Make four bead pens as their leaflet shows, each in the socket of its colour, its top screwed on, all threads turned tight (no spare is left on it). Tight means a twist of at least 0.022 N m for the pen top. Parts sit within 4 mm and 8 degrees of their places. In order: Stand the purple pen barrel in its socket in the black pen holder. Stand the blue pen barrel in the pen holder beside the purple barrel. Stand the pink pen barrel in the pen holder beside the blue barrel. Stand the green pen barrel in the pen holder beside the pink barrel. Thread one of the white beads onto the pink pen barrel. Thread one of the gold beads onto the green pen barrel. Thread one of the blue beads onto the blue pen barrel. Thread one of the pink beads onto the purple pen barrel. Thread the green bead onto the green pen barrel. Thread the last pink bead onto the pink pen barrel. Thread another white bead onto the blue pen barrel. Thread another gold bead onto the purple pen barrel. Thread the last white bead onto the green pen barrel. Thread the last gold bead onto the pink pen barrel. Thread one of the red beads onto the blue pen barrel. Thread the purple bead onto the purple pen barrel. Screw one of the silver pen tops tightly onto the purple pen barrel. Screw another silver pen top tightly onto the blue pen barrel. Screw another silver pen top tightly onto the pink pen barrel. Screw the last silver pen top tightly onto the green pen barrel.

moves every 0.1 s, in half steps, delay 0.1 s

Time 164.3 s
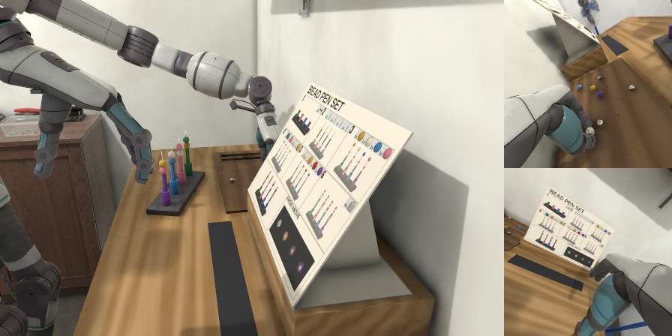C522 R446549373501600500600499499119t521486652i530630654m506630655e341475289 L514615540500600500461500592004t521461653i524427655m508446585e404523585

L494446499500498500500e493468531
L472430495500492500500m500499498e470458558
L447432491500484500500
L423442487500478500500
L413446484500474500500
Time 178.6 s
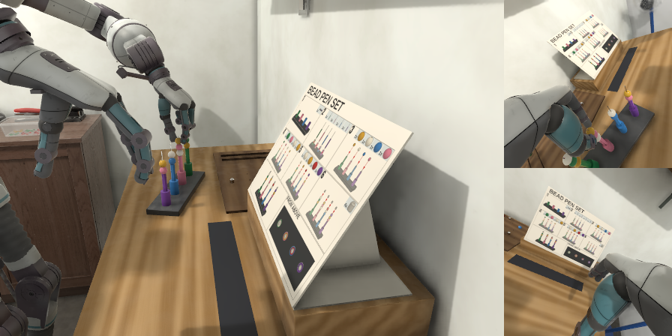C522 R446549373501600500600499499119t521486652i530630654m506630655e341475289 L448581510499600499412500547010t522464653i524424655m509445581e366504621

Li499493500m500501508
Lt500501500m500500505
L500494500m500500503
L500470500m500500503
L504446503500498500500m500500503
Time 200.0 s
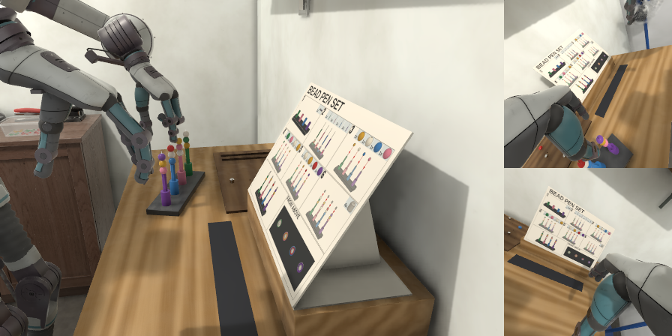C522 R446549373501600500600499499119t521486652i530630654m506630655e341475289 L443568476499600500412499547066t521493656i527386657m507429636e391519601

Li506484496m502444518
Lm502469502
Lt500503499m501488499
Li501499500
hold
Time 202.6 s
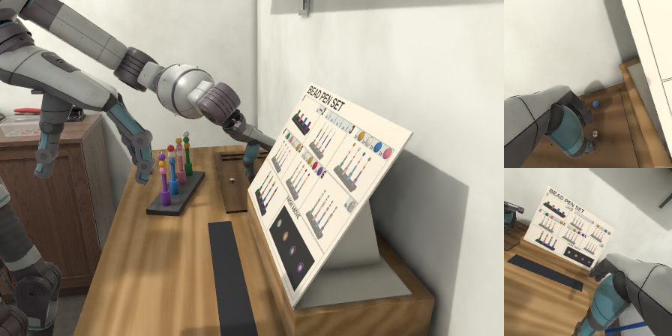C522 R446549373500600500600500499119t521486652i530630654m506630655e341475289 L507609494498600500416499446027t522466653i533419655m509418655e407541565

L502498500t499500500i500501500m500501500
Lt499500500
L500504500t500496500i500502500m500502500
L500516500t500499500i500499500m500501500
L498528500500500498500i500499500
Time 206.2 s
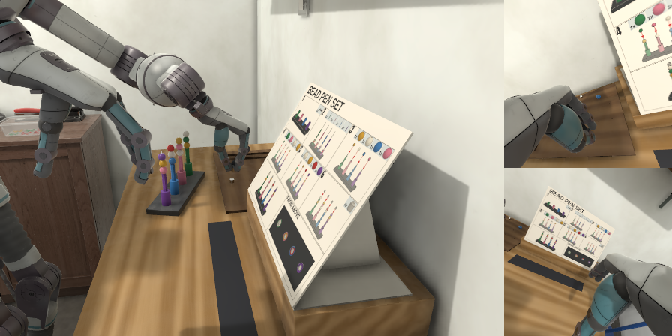C522 R446549373501600500600499499119t521486652i530630654m506630655e341475289 L483592487500600500413500451001t522455653i534435655m508432654e401539575

L411452473500508502500e487500516
L409452473502508502500e490500511
L409450473502508502500e493500505
L409452473501508504500e495502503
L409454473499508504500e498506498
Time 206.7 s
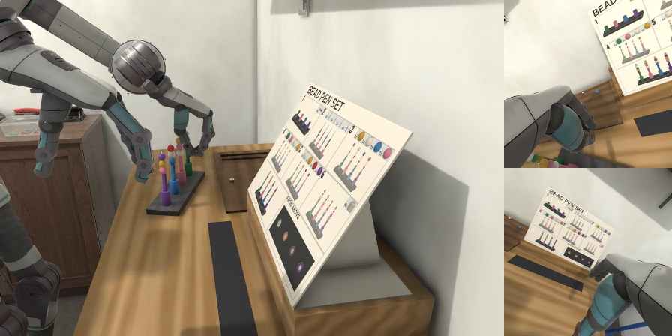C522 R446549373501600500600499499119t521486652i530630654m506630655e341475289 L459578480501600500409501458001t522455653i534435655m508432654e398539578

L411454473500508502500t499492498i499504498e501506494
L419464476502506502500e502508490
L448490485502504502500
L475518492
L492522497
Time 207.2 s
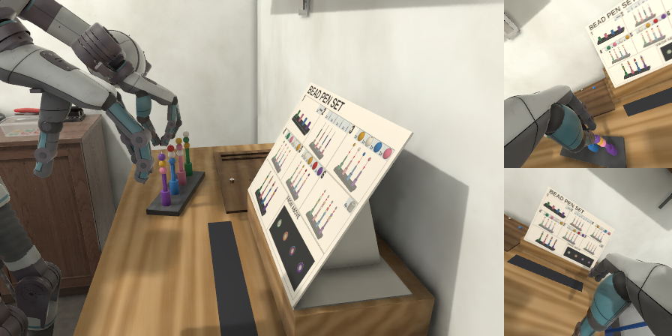C522 R446549373501600500600499499119t521486652i530630654m506630655e341475289 L443573476500600500407500462001t521455653i533436654m508432654e397541577

hold
L500500500500500502500
hold
hold
L500506500
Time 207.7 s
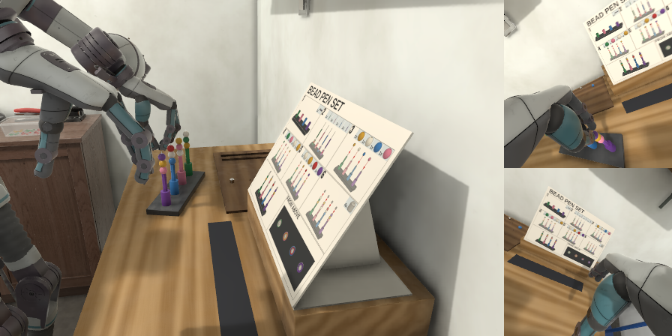C522 R446549373501600500600499499119t521486652i530630654m506630655e341475289 L442574476499600500407499462001t521455653i533436654m508432654e397542577

L502510500
L502512500
L500510500
L500508500
hold
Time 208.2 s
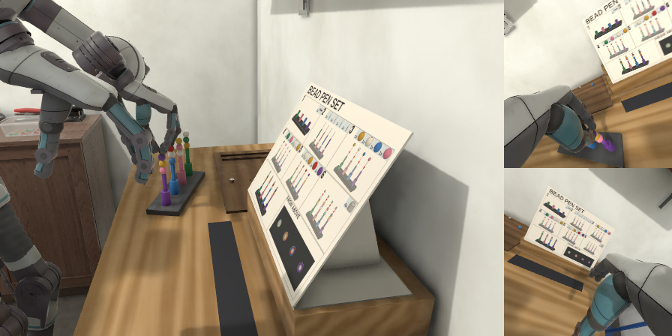C522 R446549373501600500600499499119t521486652i530630654m506630655e341475289 L442577475499600500407499462001t521455653i533436654m508432654e396542577

hold
hold
L500500500500528500500t500490497m500506497
L500500500500556500500t500489497e487452565
L498500502498576500500i499504499
L498502502498584500500e473424591
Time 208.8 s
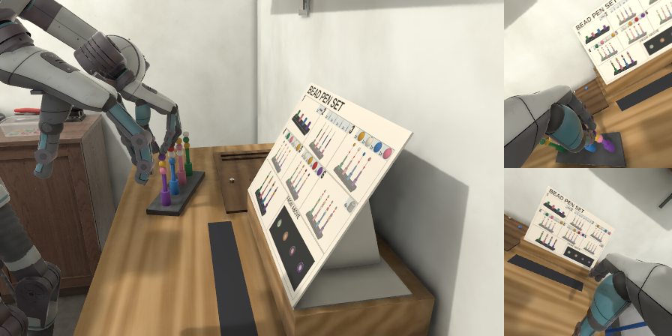C522 R446549372501600500600499499119t521486652i530630654m506630655e341475289 L442577475499600501401499487000t521455653i534436654m509432654e394534587

L497502504498588500500
L498500502498590502500
L498502502495590503500
L500502502495590503500e494420552
L499502504496584501500
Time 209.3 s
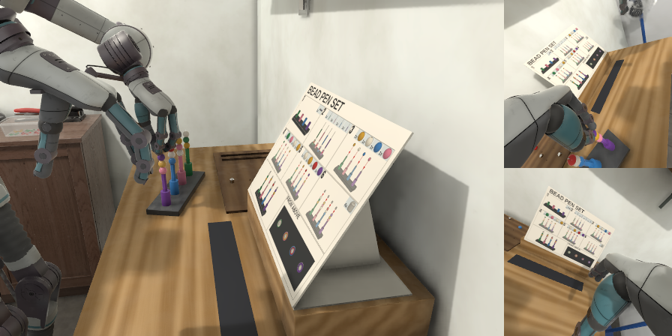C522 R446549373501600500600499499119t521486652i530630654m506630655e341475289 L442577475500600502422499562000t521455653i534436655m509432654e390515603

L501502504496578501500
L502500502497574504500
L504500503497572504500
L502500502497572504500
L502500502497572504500
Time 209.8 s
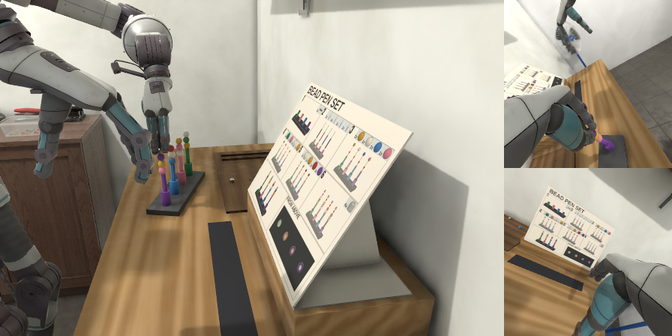C522 R446549373501600500600499499119t521486652i530630654m506630655e341475289 L442577476500600501479499598000t521455653i534436655m509432654e396503605

L502502500500574502500
L502502500500578502500
L502502500502584502500
L502502500502590502500e563504437
L502502498502590502500
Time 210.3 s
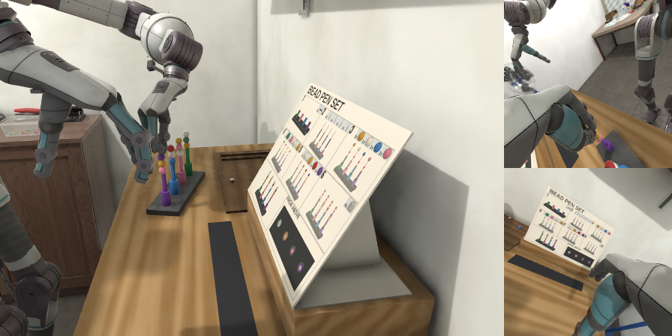C522 R446549373501600500600499499119t521486652i530630654m506630655e341475289 L442577477501600500548500588000t521455653i534436655m509432654e408503594

L502500498502590502500
L500502500504590503500e566498422
L500502500504590501500
L502500498504590501500
L502500498504590501500e553486424
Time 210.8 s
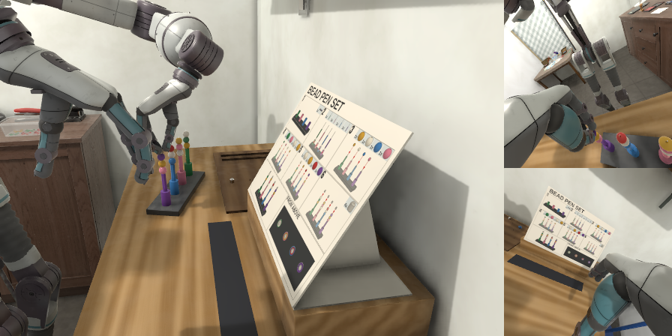C522 R446549373501600500600499499119t521486652i530630654m506630655e341475289 L442577477500600499597500526000t521455653i534436655m509432654e423503576

L502502498504590501500
L502502498504590501500e548464431
L501502496502590500500e554422428
L502500498502584498500e549414435
L502500498502574498500e540420442
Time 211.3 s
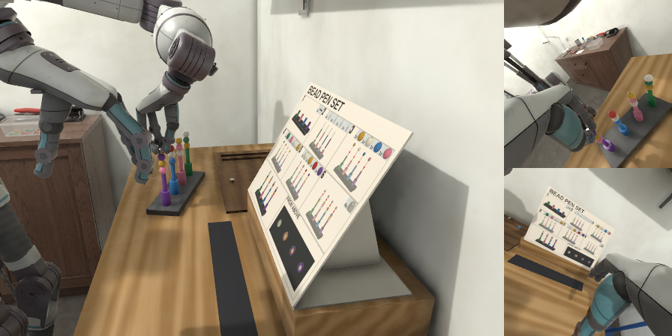C522 R446549373501600500600499499119t521486652i530630654m506630655e341475289 L443577477499600499586500448000t521455653i534436655m509432654e435490559

L500502500502550500500e527444460
L500500502502522500500
L500502502502506500500
hold
Lt499491497
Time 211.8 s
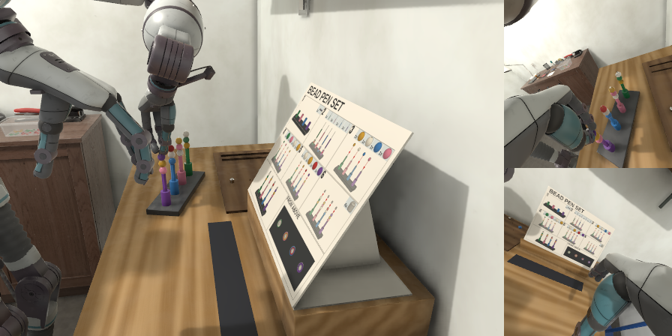C522 R446549373501600500600499499119t521486652i530630654m506630655e341475289 L443577477499600500566501425000t521455653i534436655m509432654e438483554

L500500498500498500500t499496499i499502499m500502499
L500500498500496500500t500501500i500499500m500499500
L500502498
L500502498500496500500i500499500
Lt500501500i500499500m500499500
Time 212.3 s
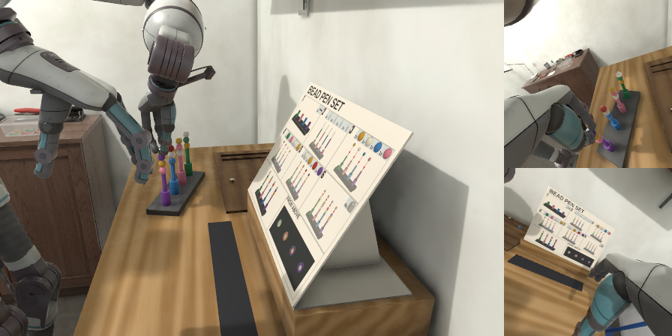C522 R446549373501600500600499499119t521486652i530630654m506630655e341475289 L443577476499600500568501427003t521456653i534435655m509431654e438483554

L500502498500496500500t500502500i500498500m500498500
L500502498500476500500t500506500i500492501m500494500
L500500498500446500500t500508500i500490499m500489500e488512526
L502500502500420500500t501505500i500485499m500490500
L501500504500404500500i500492500m500496501e470518562
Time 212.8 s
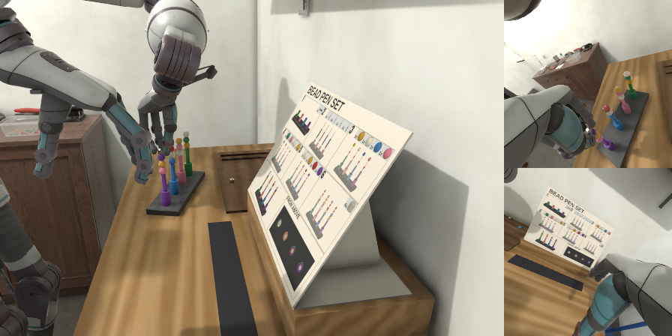C522 R446549372501600500600499499119t521486652i530630654m506630655e341475289 L443577476500600500585501447019t521463653i534426654m509422654e436485558

L499504506498398500500t500499500i500497501
L501500504498396500500t500499500e453516586
L499502504498396502500i500502500
L499500504498396500500e442506594
L497502504496396499500
